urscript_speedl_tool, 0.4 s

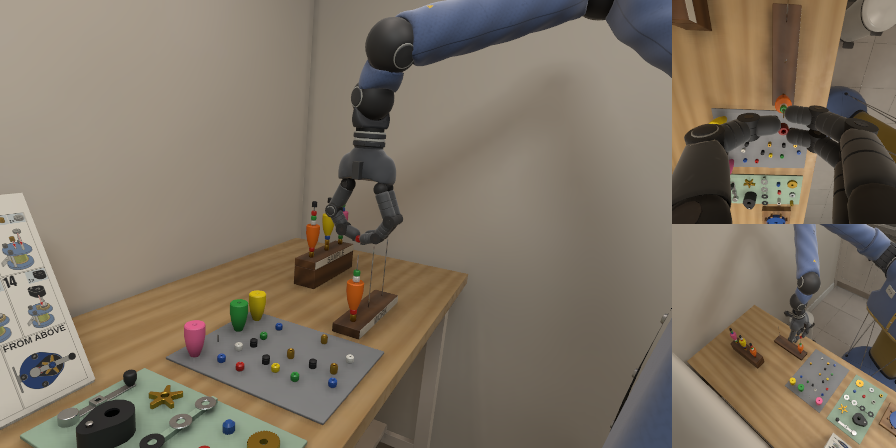R 64 213 807, 1 100 -1, 88 -1 -48, 5, tips 0 -15 159, 15 10 160, -15 14 160. Base. Camera 393, 2 22 97, 100 -7 0

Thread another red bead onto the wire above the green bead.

speedl(in_tool([-0.001, 0.002, 0.032, 0.00, 0.00, 0.00]), a=5)
rq_move(248)
set_thumb([0.000, 0.000, 0.000])
set_index([0.000, 0.000, 0.000])
set_middle([0.000, 0.000, 0.000])
set_base([0.000, 0.000, 0.000])
